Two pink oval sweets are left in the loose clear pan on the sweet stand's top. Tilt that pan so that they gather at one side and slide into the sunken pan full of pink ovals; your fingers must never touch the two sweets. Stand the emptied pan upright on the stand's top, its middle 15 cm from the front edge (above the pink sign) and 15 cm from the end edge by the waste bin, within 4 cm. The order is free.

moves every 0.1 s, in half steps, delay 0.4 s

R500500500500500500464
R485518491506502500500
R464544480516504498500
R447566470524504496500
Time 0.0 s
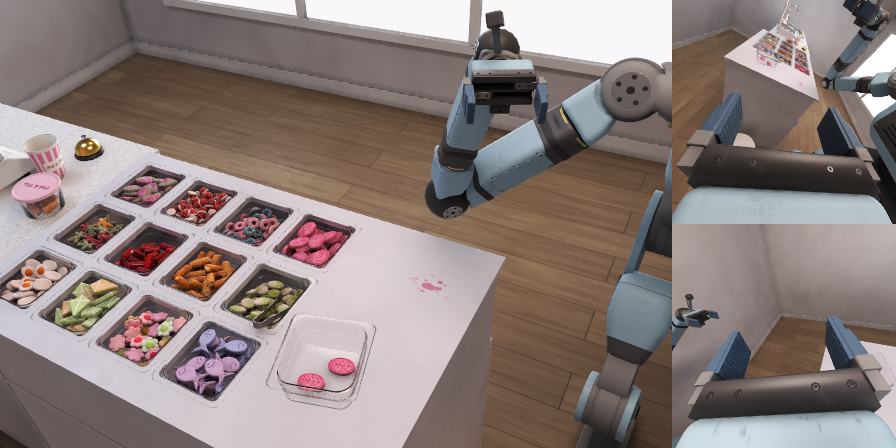C539 R554627462490507401400498510094e545719535 L647673360411507545542475587094e768721371

R438576467530504496500
R435578465531506498500
R436576467529506499500
R436576467530506496500
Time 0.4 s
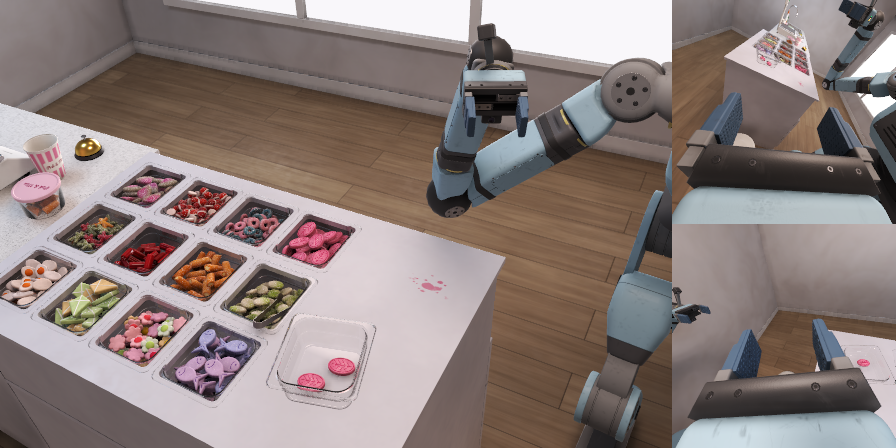C539 R549633459488515402401498511058e546720537 L647673360411507545542475587094e768721371

R436576467530506496500e491484515
R435576465529506499500
R435576465529506499500
R436576467530506496500
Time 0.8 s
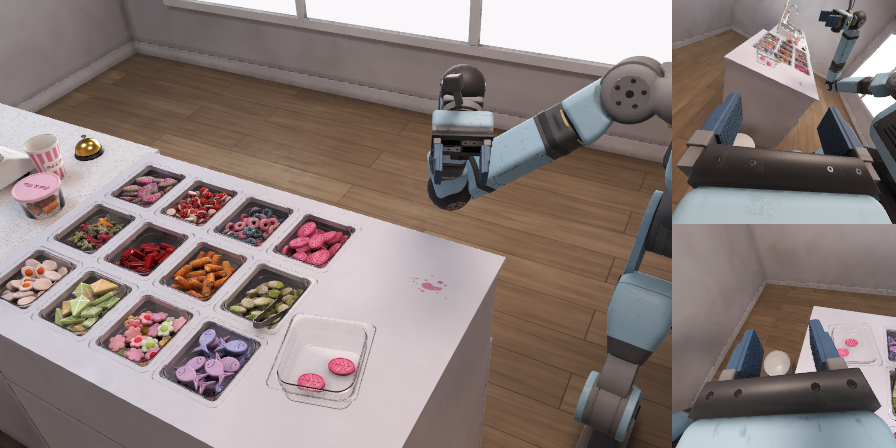C539 R535650451485537408401497515058e547720543 L647673360411507545542475587094e768721371

R436576469530506496500
R436574469528506497500e482478486
R436574469531506498500e481480476
R438576468531506498500e481480468
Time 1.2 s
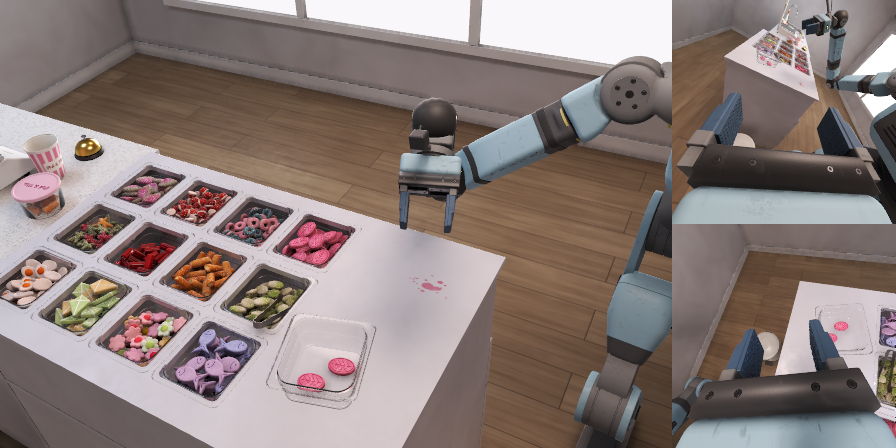C539 R520668444483557420402496518058e545716546 L647673360411507545542475587094e768721371

R438576468531508498500e484484463
R439578470531508498500
R441578470532506496500
R445574473532506496500
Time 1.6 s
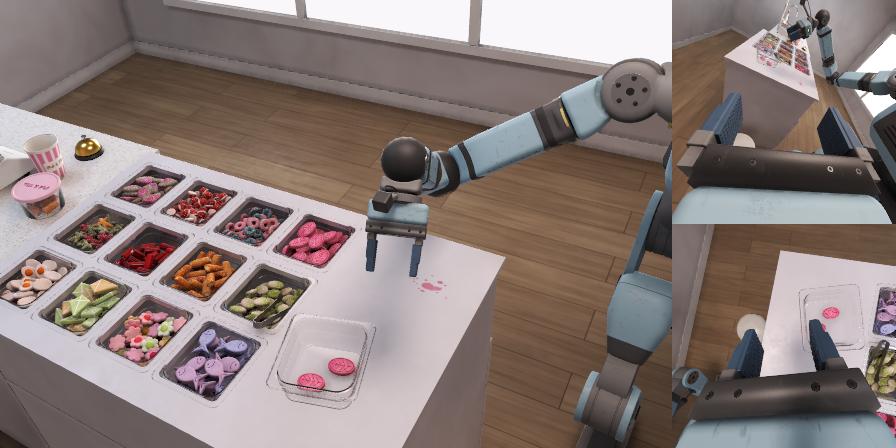C539 R506685437481574436402493521058e541711543 L647673360411507545542475587094e768721371

R450566476529506499500
R466546482520504499500
R487518491
hold
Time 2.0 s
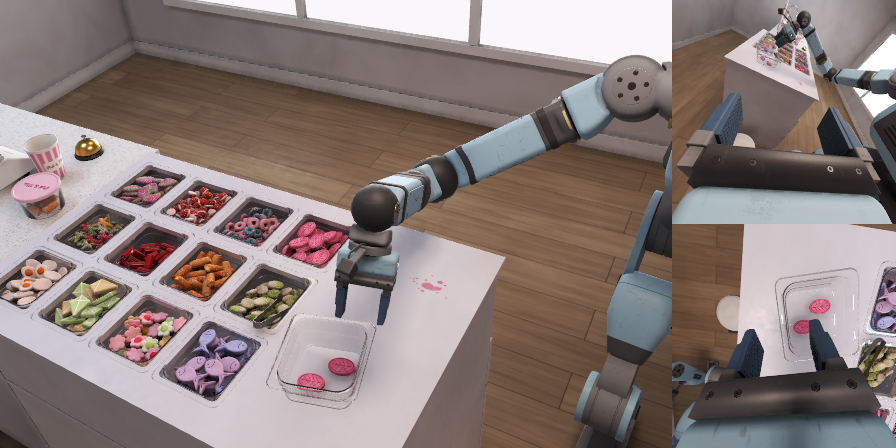C539 R493702430481588456403491523058e537707534 L647673360411507545542475587094e768720371

hold
hold
hold
R521532503500502500500e512522513
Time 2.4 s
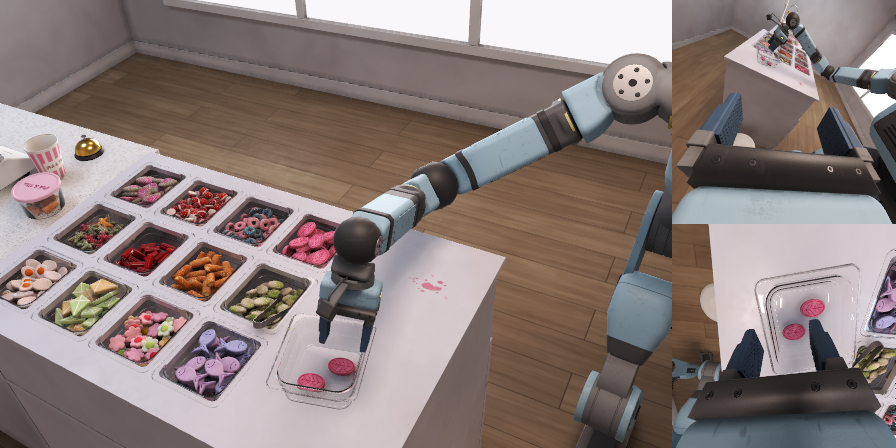C539 R487711428481593468404489524058e536705526 L647673360411507545542475587094e768721371

R539562506e522536527
R533572506
R515568502
R506560500
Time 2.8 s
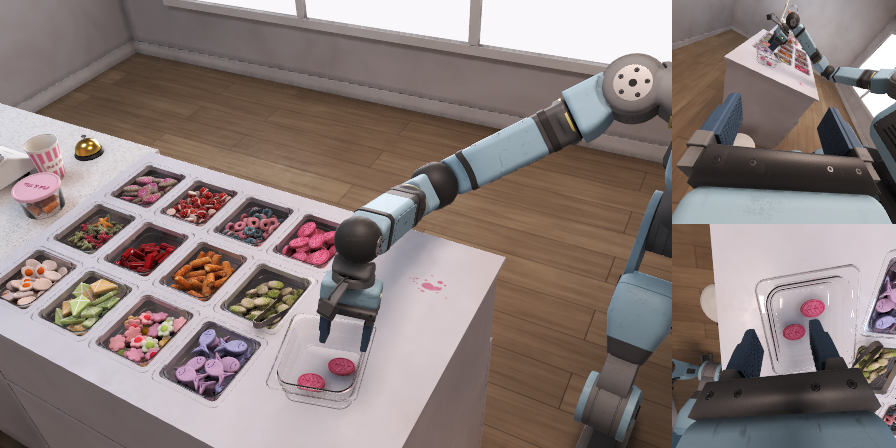C539 R487711428481593468404489525058e536705526 L647673360411507545542475587094e768721371

R500546500
R500526500
hold
hold
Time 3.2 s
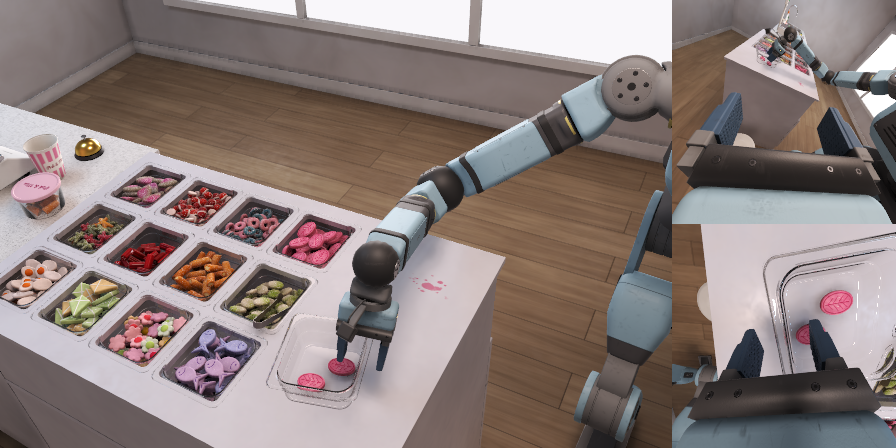C539 R493726428481593468404489525058e540712531 L647673360411507545542475587094e768720371

hold
hold
hold
R498500501500502500460
R500500500500502500460
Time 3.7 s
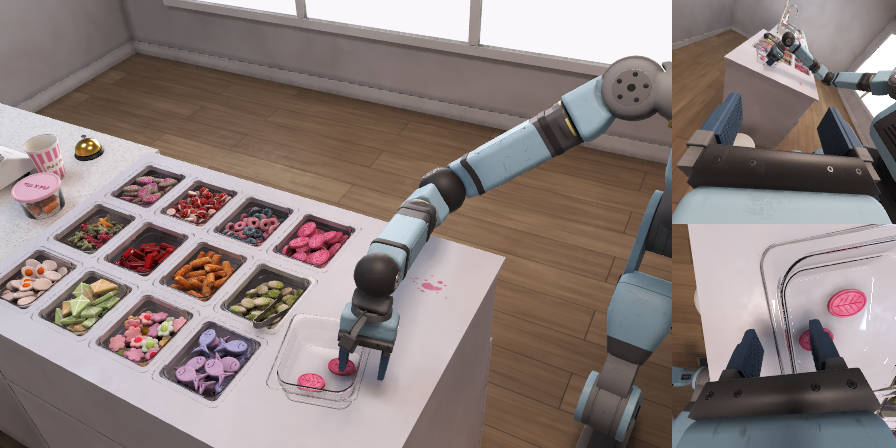C539 R493731428481593468404489525058e541714532 L647673360411507545542475587094e768720371

R500500500500500500460
R500500500500500500460
R500500500500500500480
hold
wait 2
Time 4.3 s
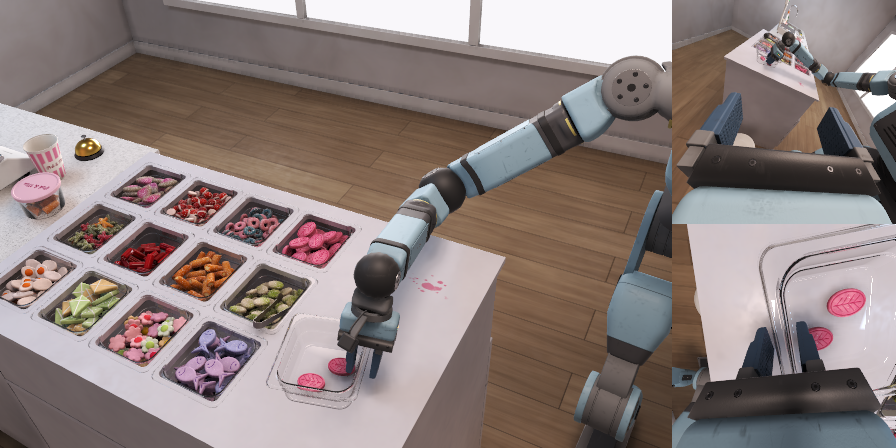C539 R493731428480593468404489526020e541714532 L647673360411507545542475587094e768720371

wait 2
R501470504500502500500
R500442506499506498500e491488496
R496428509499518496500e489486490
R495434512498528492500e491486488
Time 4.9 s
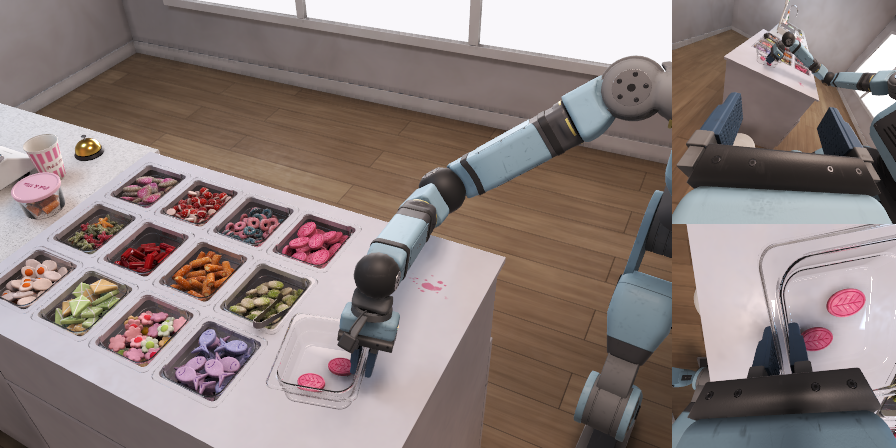C539 R493731428480593468404488526014e541714532 L647673360411507545542475587094e768720371

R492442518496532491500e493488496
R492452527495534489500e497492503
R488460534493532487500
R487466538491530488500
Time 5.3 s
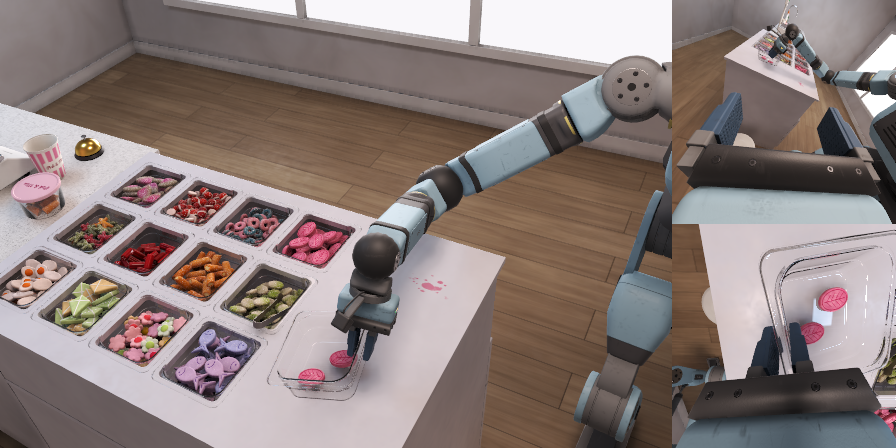C539 R493719430479593470407491535017e539712531 L647673360411507545542475587094e768721371

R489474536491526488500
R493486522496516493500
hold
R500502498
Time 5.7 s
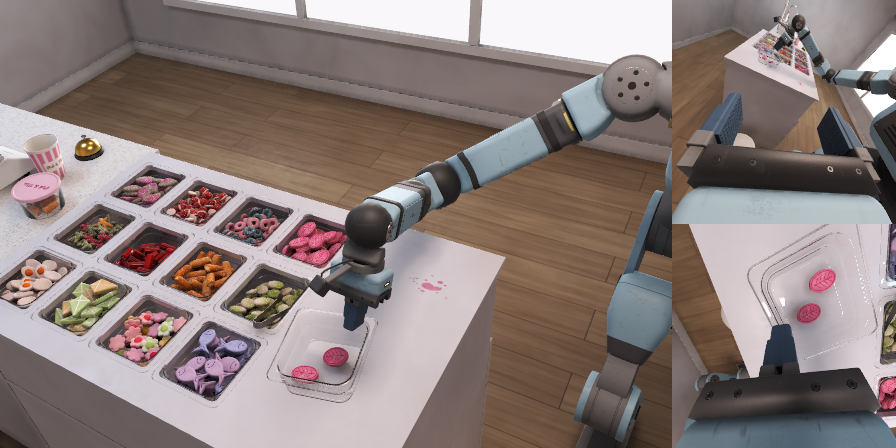C539 R491709436480593470418501557000e538709531 L647673360411507545542475587094e768720371

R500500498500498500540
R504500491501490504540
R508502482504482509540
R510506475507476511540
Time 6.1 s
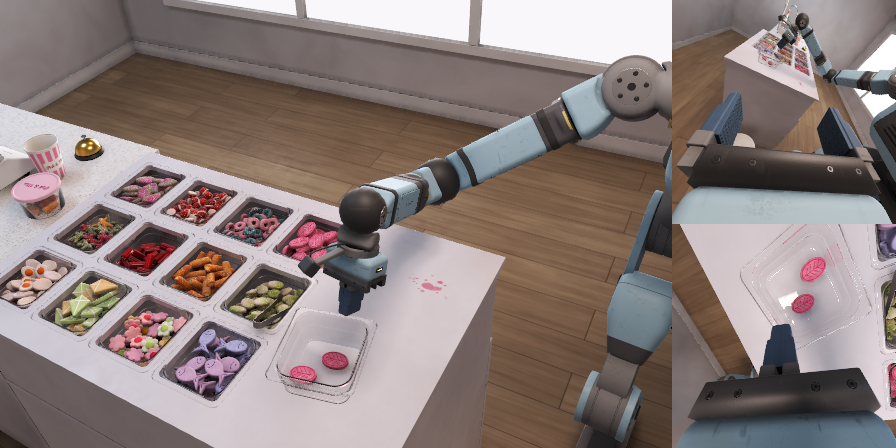C539 R489706440481593469424506565000e538709534 L647673360411507545542475587094e768720371

R509510477507474511531
R508516482506476509500
R507520486504476509500
R503526489505476511500
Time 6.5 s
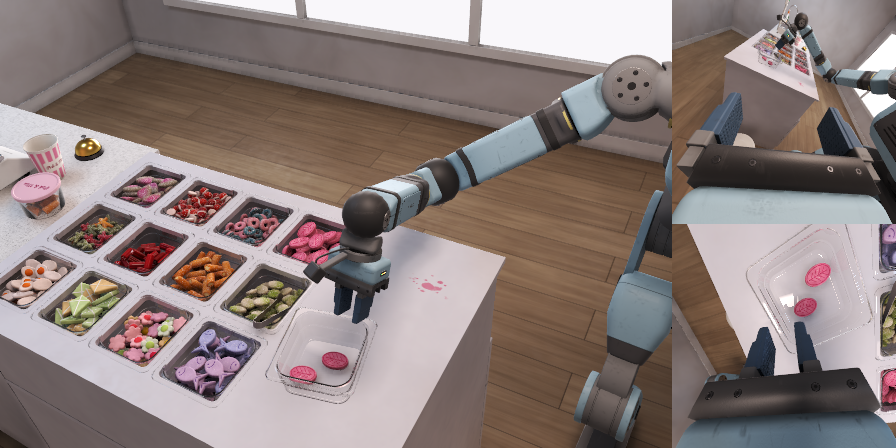C539 R490706438480593469420503560027e538708533 L647673360411507545542475587094e768720371

R502534491504478509500
R502546493503486505500
R503558495e514522505
R501558498e516524504
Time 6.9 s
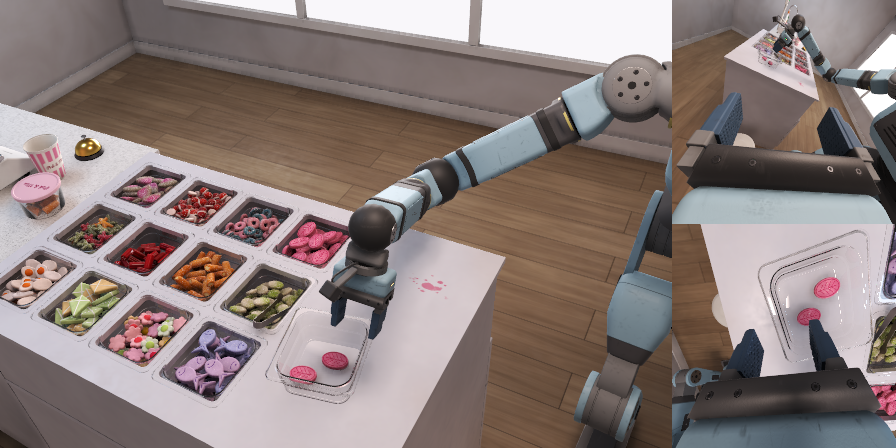C539 R492710434479593470409493541058e537708532 L647673360411507545542475587094e768720371

R500554500e512520507
R498548501
R500540500
R500522500
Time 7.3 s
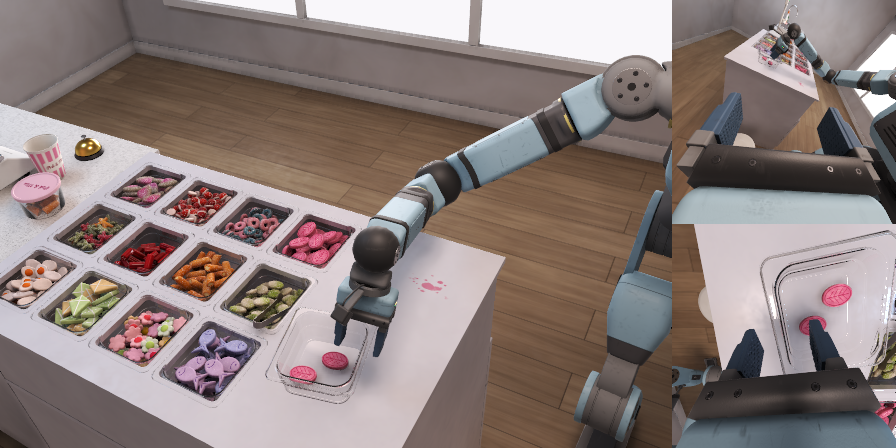C539 R493721432478593470406489533058e539710533 L647673360411507545542475587094e768720371

hold
hold
R502500500
hold
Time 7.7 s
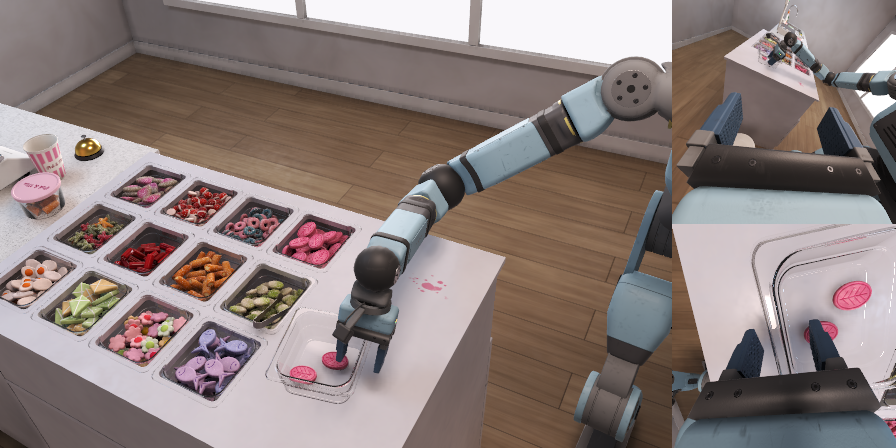C539 R492731432478593470406489533058e541714535 L647673360411507545542475587094e768721371

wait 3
R500500500500500500460
R500500500500500500460
R500500500500500500460
R500500500500500500460
R500500500500500500471
hold
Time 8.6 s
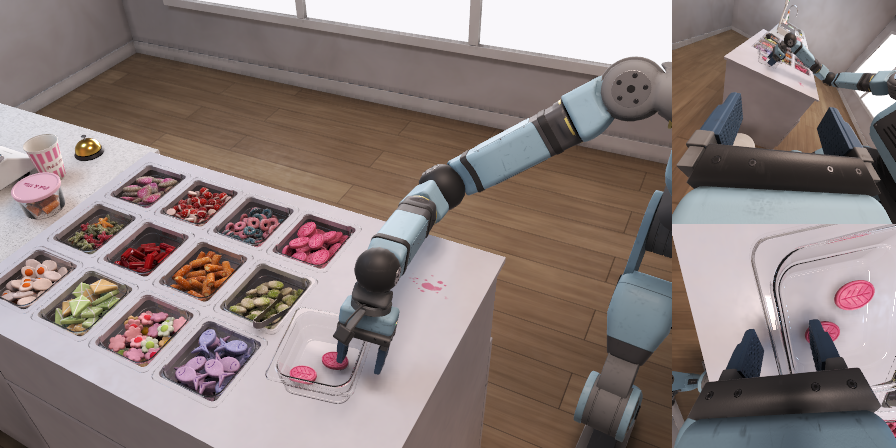C539 R493731432478593470406489533058e541714535 L647673360411507545542475587094e768721371

hold
hold
hold
hold
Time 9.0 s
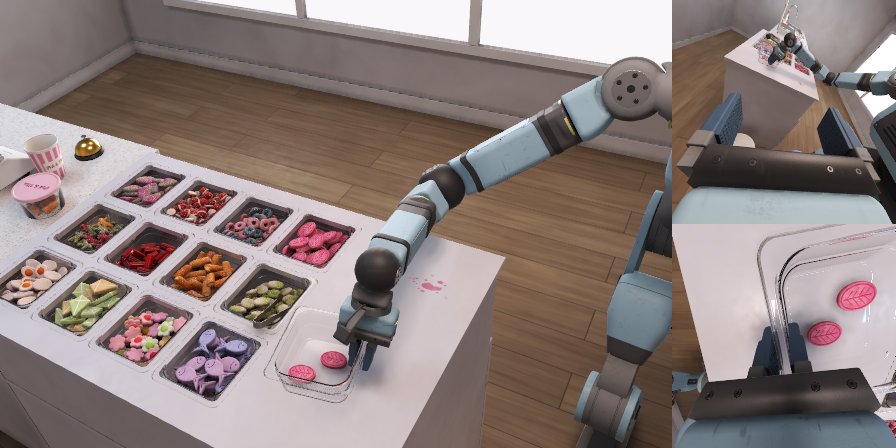C539 R493731432478593470406488533014e541714535 L647673360411507545542475587094e768721371

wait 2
R499472502500502500500
R499446504500506500500
R494436501500516498500
R490440501497528497500
R486448503497532495500e496494476
R486456508496532493500
R485464514494532491500
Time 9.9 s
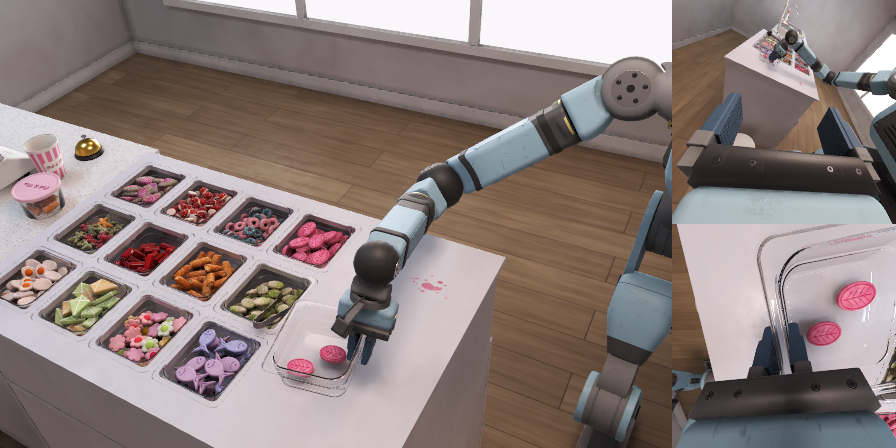C539 R492725433478593470407489535014e540712535 L647673360411507545542475587094e768721371

R484466519494532491500
R481470523492532492500
R478472526492532492500
R477476531492530492500
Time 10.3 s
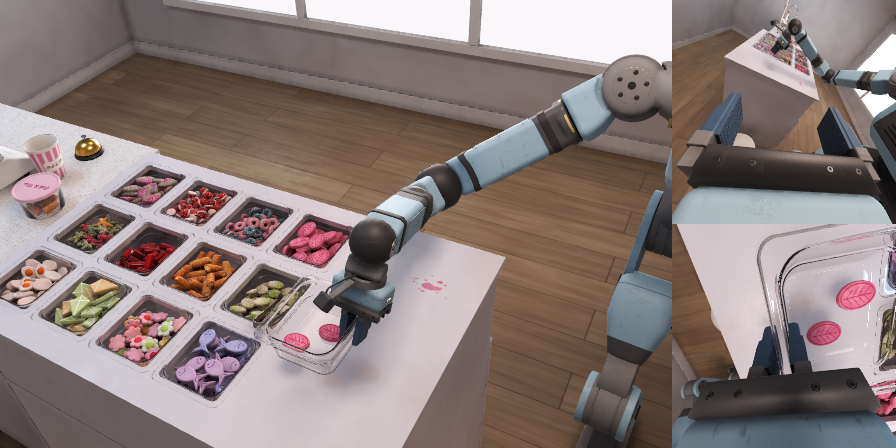C539 R490714434476593473417494555014e539710530 L647673360411507545542475587094e768720371

R476476535490530492500
R476480541488530493500e505508517
R477480545486530493500
R476482550485528491500
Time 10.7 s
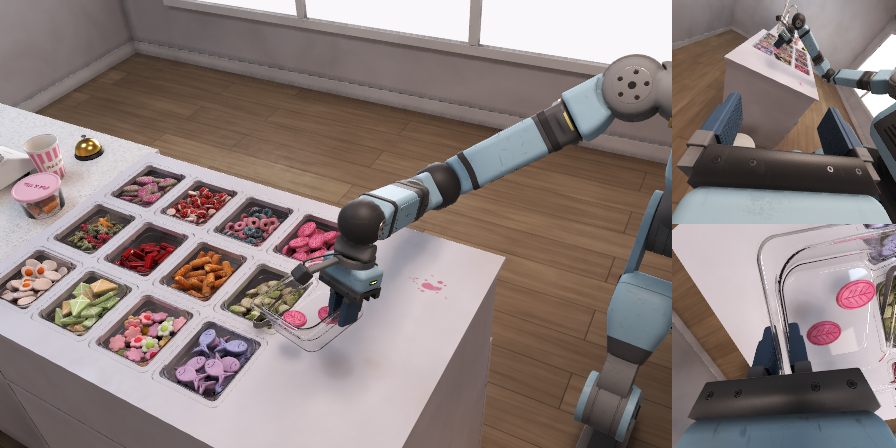C539 R486707438476593473433504574014e538709530 L647673360411507545542475587094e768720371

R472482553486528493500
R473484556484528494500
R475486562482528494500e515514533
R476486566482528494500e519518532
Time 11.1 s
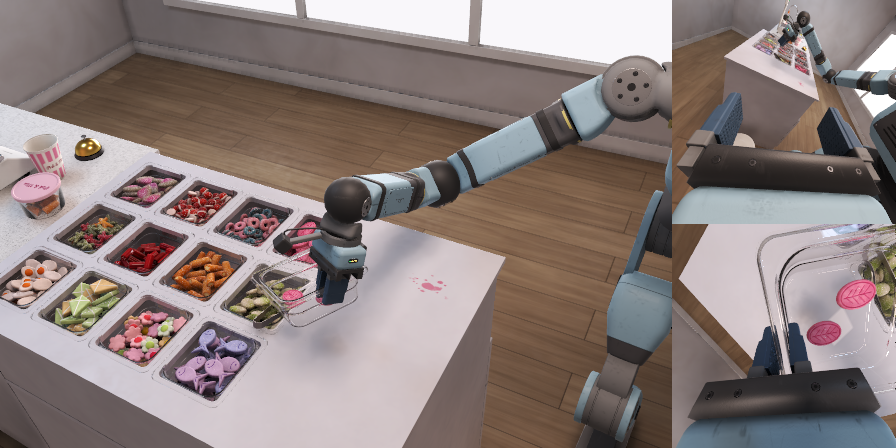C539 R480703447475592470453516587014e539710534 L647673360411507545542475587094e768721371

R477488570480526495500e521520534
R478490574481526497500e525524533
R479490578479524497500e528530530
R482492581477522500500
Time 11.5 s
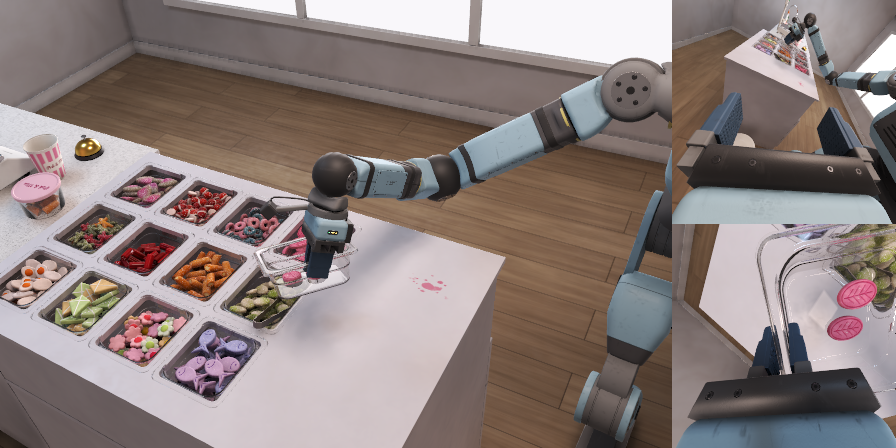C539 R474699460473589463473530592014e541712541 L647673360411507545542475587094e768720371

R486494582477522500500
R489496579477520500500
R491496570478516502500
R494498541488508501500
